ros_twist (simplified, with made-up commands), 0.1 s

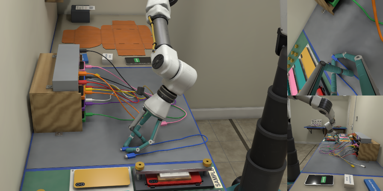R 631 -60 859, 57 -8 -82, -81 11 -57, 36, tips 0 53 154, 10 -1 197, -11 0 197. Base. Camera 1068 762 1596, -44 -74 -50, -87 48 5

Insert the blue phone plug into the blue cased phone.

twist: {linear: {x: 0.000, y: 0.000, z: 0.000}, angular: {x: 0.00, y: 0.00, z: 0.00}}
gripper: {position: 0.021}
thumb: {thumb_x: 0.000, thumb_y: 0.000, thumb_z: 0.000}
index: {index_x: 0.000, index_y: 0.000, index_z: 0.000}
middle: {middle_x: 0.000, middle_y: 0.000, middle_z: 0.000}
cmd_vel: {linear: {x: 0.000, y: 0.000}, angular: {z: 0.00}}
